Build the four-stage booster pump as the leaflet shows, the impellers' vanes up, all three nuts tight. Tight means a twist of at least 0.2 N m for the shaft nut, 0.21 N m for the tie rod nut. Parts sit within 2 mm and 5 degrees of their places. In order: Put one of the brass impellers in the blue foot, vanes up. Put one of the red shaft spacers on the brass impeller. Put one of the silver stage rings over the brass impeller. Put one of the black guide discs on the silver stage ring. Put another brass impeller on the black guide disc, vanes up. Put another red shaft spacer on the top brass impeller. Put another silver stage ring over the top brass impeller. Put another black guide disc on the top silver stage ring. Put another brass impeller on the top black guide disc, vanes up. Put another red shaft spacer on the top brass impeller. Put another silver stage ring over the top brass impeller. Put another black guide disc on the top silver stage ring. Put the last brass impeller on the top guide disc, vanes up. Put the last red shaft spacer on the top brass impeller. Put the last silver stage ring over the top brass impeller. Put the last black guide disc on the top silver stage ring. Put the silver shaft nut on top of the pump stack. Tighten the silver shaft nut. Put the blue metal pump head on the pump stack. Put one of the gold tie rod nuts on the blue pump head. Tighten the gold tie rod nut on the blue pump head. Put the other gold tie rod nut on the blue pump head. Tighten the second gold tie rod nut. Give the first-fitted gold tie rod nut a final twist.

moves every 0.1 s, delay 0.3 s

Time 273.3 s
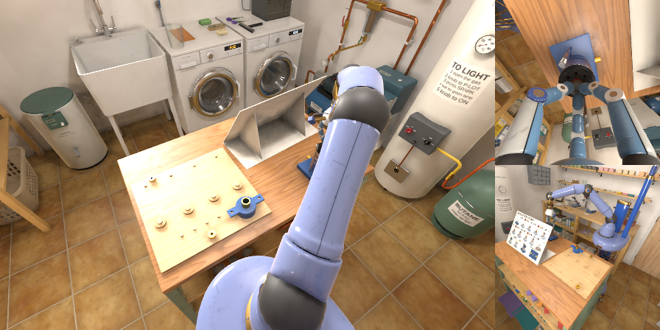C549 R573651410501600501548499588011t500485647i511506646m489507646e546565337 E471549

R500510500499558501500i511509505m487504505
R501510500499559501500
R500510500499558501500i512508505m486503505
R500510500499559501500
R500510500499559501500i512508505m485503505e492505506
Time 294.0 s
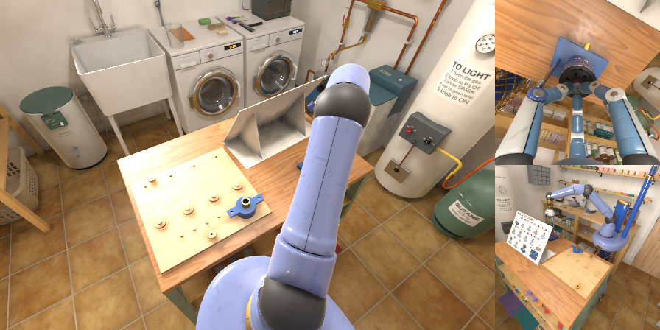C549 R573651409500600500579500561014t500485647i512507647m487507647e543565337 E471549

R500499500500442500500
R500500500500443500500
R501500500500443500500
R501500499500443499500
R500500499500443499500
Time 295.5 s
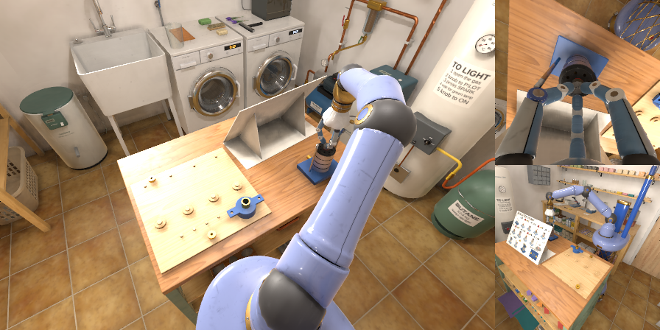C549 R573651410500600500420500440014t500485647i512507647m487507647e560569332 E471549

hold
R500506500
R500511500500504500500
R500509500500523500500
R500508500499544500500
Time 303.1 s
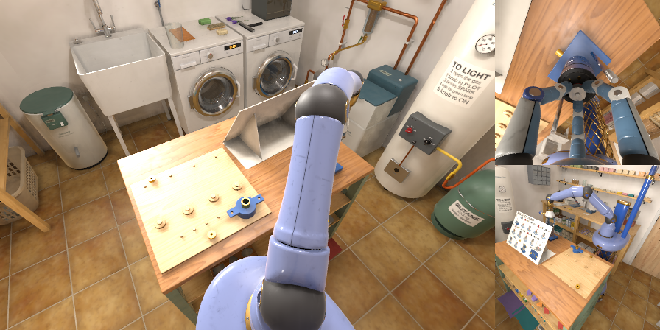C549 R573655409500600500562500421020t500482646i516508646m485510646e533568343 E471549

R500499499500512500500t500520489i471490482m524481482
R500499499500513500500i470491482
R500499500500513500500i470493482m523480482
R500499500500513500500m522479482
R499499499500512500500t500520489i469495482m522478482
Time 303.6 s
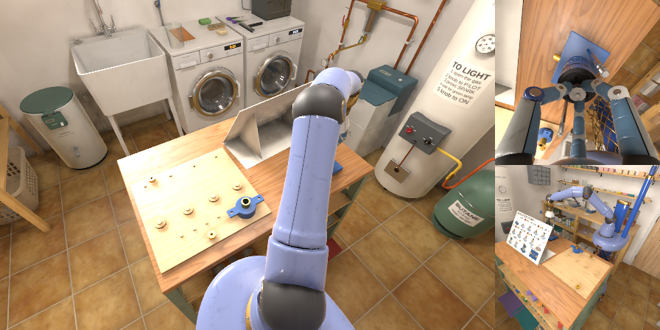C549 R573655409500600500543500410019t500483646i517505646m487512646e532568343 E471549

R499499499500509500500
Ri468497482m521476482
hold
Ri467499482m520475482
Rt500518491i470496483m521479484
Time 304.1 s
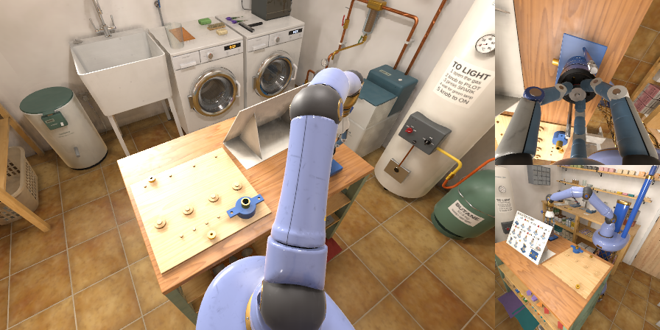C549 R573655409500600501527501404019t500483646i517504646m487513646e531568343 E471549

Rt500508496i487497494m510491494
Rt500499500i500499500m500500501
Ri501501500m499500500
Rt500499500i500502500m498500500
R500500500t500499499i500502499m497500499
Rt500497500i501503500m496501500
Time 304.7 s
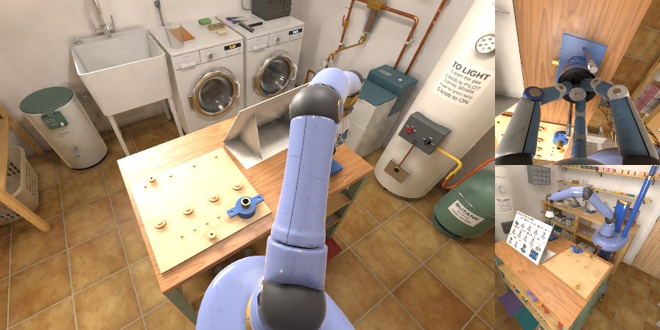C549 R573655409500600501527500404022t500481646i519504646m487514646e531568344 E471549

Rt500496500i502503500m496502500
Rt500498500m498501500
Rt500499500i501503500m498500500
Rt500499500i500503500m498498500
Rt500498501i500504501m497498501
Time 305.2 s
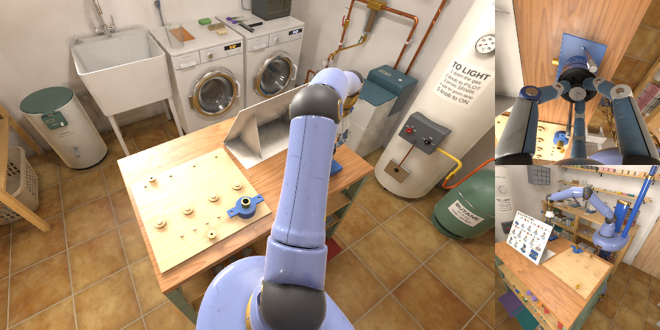C549 R573655409500600501527500404030t500477646i521507646m483515646e531568344 E471549

hold
R500500500500490500500i500502500
R500500500500475500500i500501500m499499500
R500500500500466500500
R500499500500465500500
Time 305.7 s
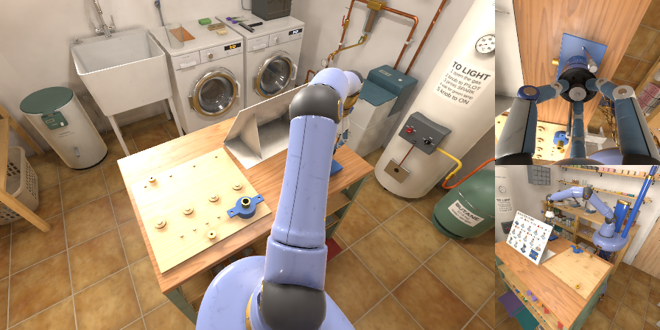C549 R573655409500600501528500404033t500475647i522511647m479513647e531568344 E471549

R500499500500475500500
R500500500500488500500
hold
hold
R500499499t500502500i499500500m501499500
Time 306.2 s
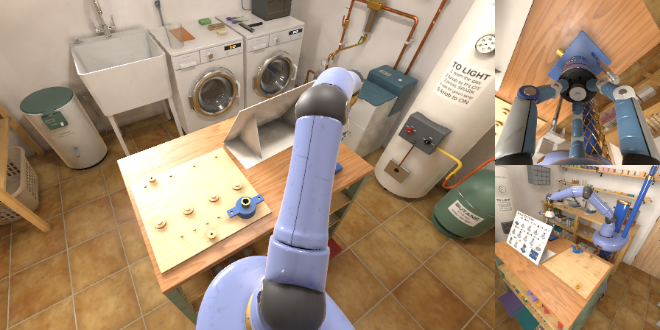C549 R573655409500600500571500430033t500475647i521512647m479512647e534568343 E471549

R500499498t500506500i496498500m504497500
hold
Rt500506500i496497500m504498500
R501500500t500500499i496497500m505498500
Ri499500500m504498500
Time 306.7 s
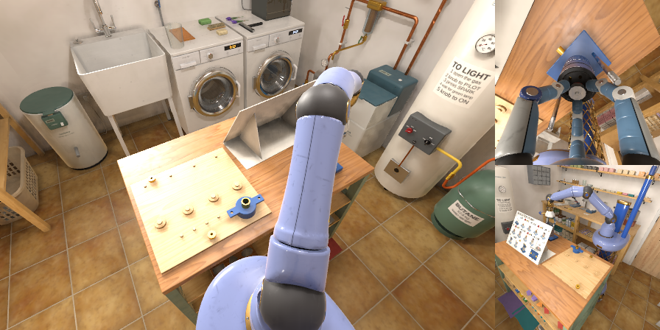C549 R573655409500600500572500430027t500479647i519511647m481510647e534567342 E471549

Rm502499500
R500500500500501500500t500512496i489494494m510494494
R500500500500505500500t500519492i480488488m519490488
R500500500500508500500t500520491i479487487m520489487
R501499500500506500500m519488488
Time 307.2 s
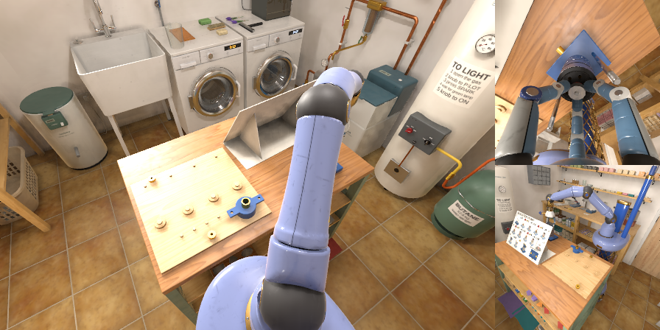C549 R573655409500600500571500430022t500479646i517510647m485509647e534567342 E471549

Rt500520490i476487485m521486486
Rt500522488i473486482m524484483
Rt500524487i471485480m526483480
R500499500500501500500
R500499500500505500500
R501499499500510500500
R501499499500512500500
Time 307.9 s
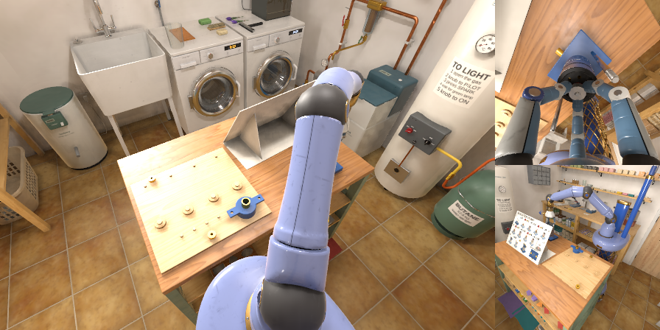C549 R573655409500600500566500425020t500481646i516508646m486509646e533567343 E471549

R500499499500512500500
R500499499500512500500
R500499500500512500500i471489481m525481480
R500499500500512500500
R500499499500513500500i470491481m524478480
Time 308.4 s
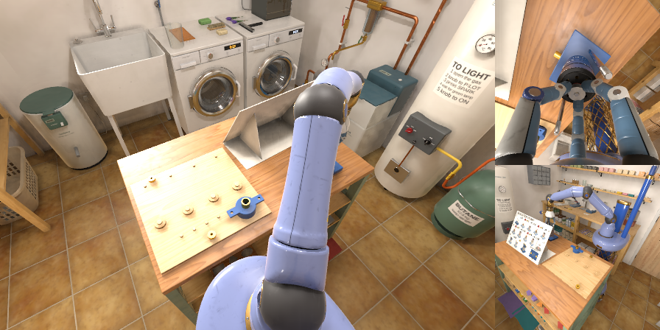C549 R573655409500600500551501414019t500482646i516506646m487510646e532568343 E471549

R500499499500513500500
R500499499499511500500i469493481m523477480
R500499499499507500500
Ri468494481m522476480
hold
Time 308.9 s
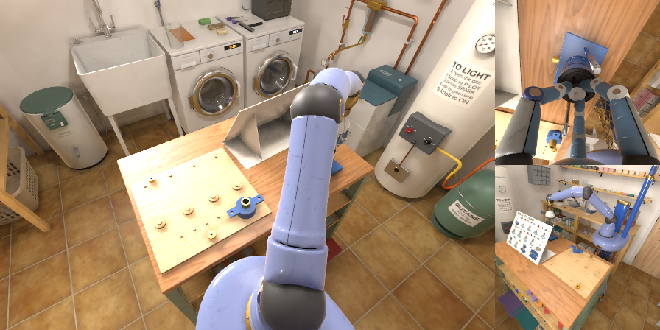C549 R573655409500600501531501405019t500482646i517504645m487511646e531568343 E471549

hold
Rt500514494i481496491m515487490
Rt500501499i498499499m502499499
Rt500499500i501500500m500501500
Rt500499500i501501500m499500500
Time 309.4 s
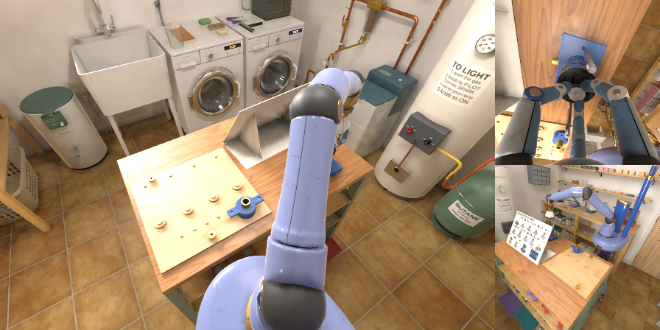C549 R573655409500600500527500404019t500482646i516505646m487511646e531569344 E471549

Rt500499500i501502500m498500500
Rt500498500i501502500m498501500
Rt500496499i503505500m495502500
Rt500496499i503505500m495501500
Rt500498500i502504500m495500500
Ri501503500
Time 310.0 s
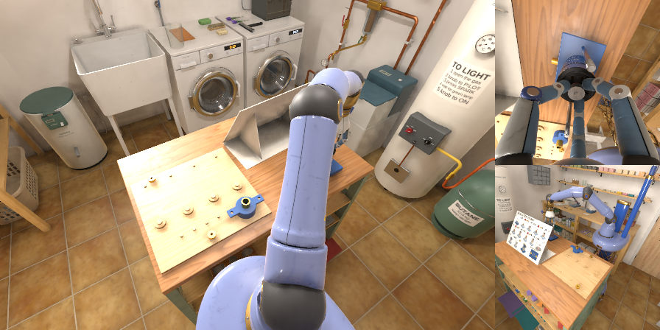C549 R573655409500600500527500404026t500478647i520506646m484513646e531568344 E471549

hold
hold
R500500500501494500500
R500500500501480500500
R500499500500469499500
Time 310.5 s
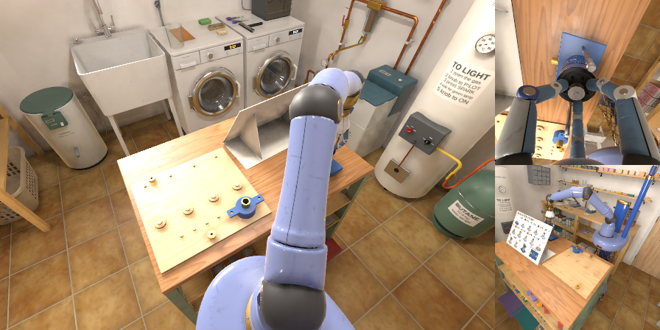C549 R573655409500600500527500404034t500475647i522512646m479513646e531568344 E471549

R500499500500465499500
R500499500500471500500
R500500500500484500500
hold
R500500500
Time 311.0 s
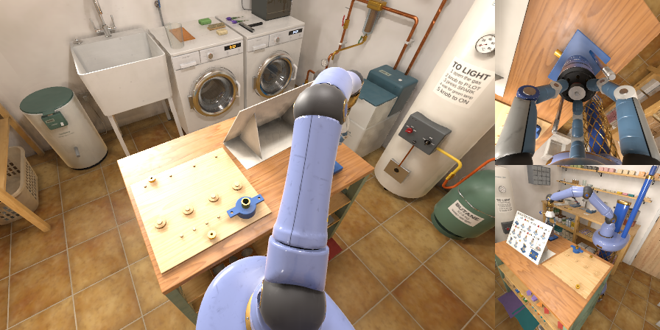C549 R573655409500600500568500427034t500475647i522512646m479513646e533567342 E471549

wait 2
Rt500502500i499500500m501499500
Rt500505500i496498500m503498500
R500499500t500505500
Rt500505500i496498500m503498500
Rt500501500i496498500m503498500
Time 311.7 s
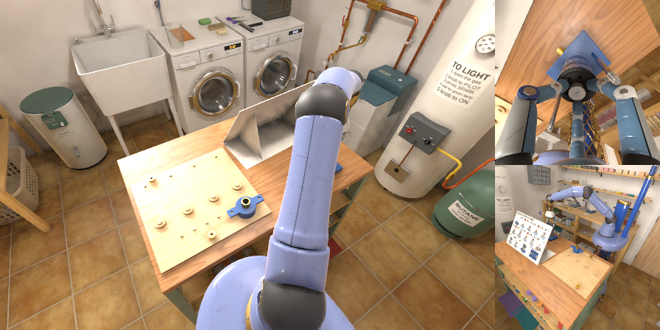C549 R573655409500600500571500430031t500477647i521512646m480512646e533567342 E471549

Rt500499499i496498500m503498500
Ri496498500m504498500
Rt500504499i497498499m503498499
Rt500514495i485492492m515491492
Rt500523489i474486482m525486482
Rt500525486i470483477m529483478
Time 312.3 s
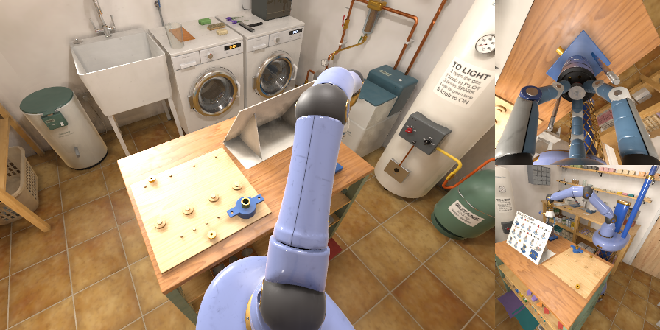C549 R573655409500600500571500430023t500479646i516509647m483510647e533567342 E471549

Rm529484479
Ri471483478m528485480
Rm528486480
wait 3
R500499500500504500500
R500499500500508500500
R501499500500507500500
hold
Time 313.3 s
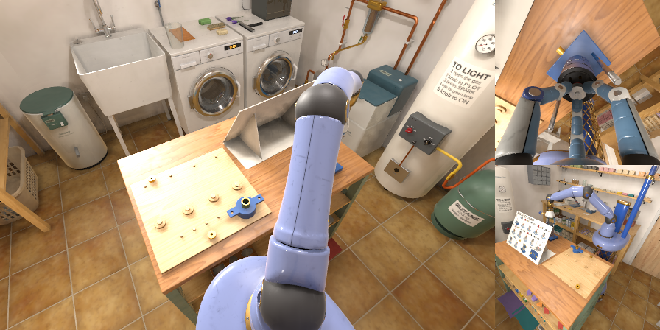C549 R573655409500600500570500429019t500482646i515509646m485508645e533567342 E471549

hold
R501499500500505500500m528486481
R500499500500510500500
R501499500500512500500
R501499500500513500500i469486479
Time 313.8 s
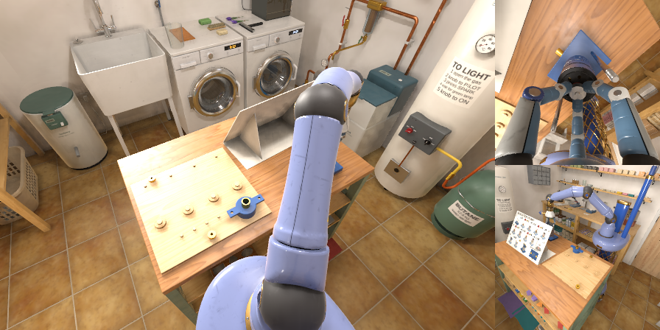C549 R573655409500600500564500423019t500482646i516508646m486509645e533567343 E471549

R501499500500513500500
R501499500500513500500m525483481
R501499500500513500500
R501499499500512501500i467489478m524481481
R500499499500512501500
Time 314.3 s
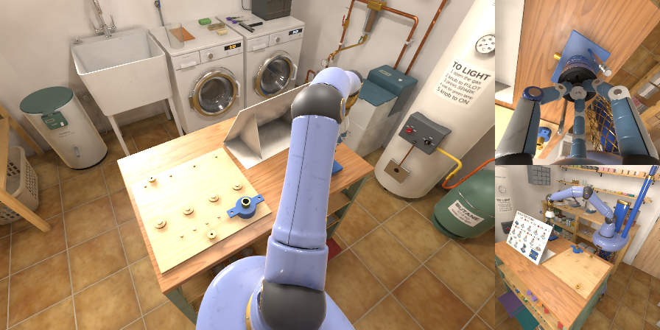C549 R573655409500600500545500411019t500482646i517506646m488512645e532568343 E471549

R500499499500512500500i467492479m524479481
hold
Ri467495479m523477480
hold
hold
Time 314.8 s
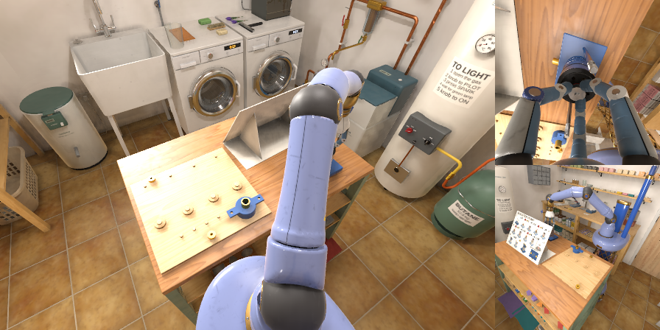C549 R573655409500600501527501404018t500483645i516503645m488513645e531568344 E471549

Rt500512494i482495491m513488492
R499499499500501500500t500499500i500499500m501500500
Ri501501500m499500500
Rt500499500m499500500
Rt500499500i500502500m498500500
Rt500498500i501502500m497501500
Rt500497499i502503499m497502499
Rm498501500
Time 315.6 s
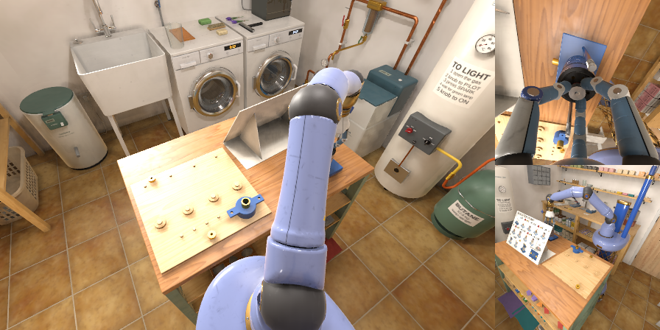C549 R573655409500600501527501404024t500480646i519504646m486514646e530568344 E471549

Rt500500499
Rt500500501i501502501m498500501
Rt500499501i501504501m497498501
Rt500498501i501504501m496498501
R500500500500492500500i500504501
R500500500500478500500m498499500
